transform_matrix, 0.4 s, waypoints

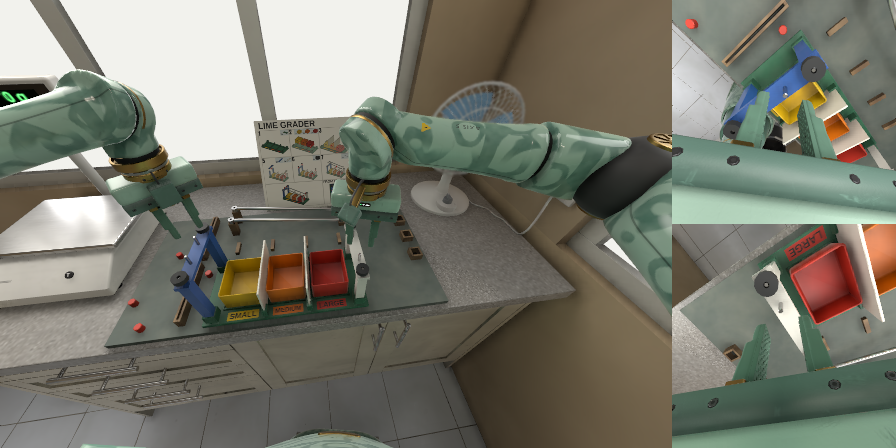R 433 -33 199, 0 0 -100, 12 99 0, 31. L 423 308 228, 0 -1 -100, 74 -67 0, 31. Base. Camera 127 4 533, 72 3 -69, 4 -100 0
right matrix: -0.993 0.115 0.001 0.433 0.115 0.993 0.003 -0.033 -0.001 0.003 -1.000 0.199; gripper: 0.031
left matrix: 0.672 0.740 0.001 0.423 0.740 -0.672 -0.006 0.308 -0.003 0.004 -1.000 0.228; gripper: 0.031
base: 0.000 0.000 0.000

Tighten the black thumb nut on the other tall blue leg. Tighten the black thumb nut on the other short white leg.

right matrix: -0.781 -0.625 0.002 0.455 -0.625 0.781 0.001 -0.028 -0.002 -0.001 -1.000 0.197
left matrix: -0.071 0.997 -0.002 0.403 0.997 0.071 -0.006 0.304 -0.006 -0.003 -1.000 0.227
